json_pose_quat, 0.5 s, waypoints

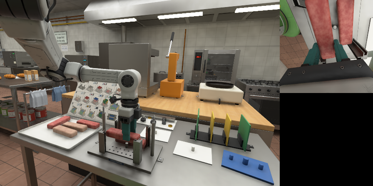R 626 -91 106, 0 0 -100, 100 4 0, 42. Base. Camera 159 -352 400, 88 41 -22, 43 -90 3
{"arm": {"position": [0.626, -0.091, 0.106], "rotation": [0.002, 0.693, 0.721, -0.001], "gripper": 0.042}, "base": [0.000, 0.000, 0.000]}

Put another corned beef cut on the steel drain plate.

{"arm": {"position": [0.625, -0.091, 0.047], "rotation": [0.001, 0.693, 0.721, -0.001], "gripper": 0.032}}
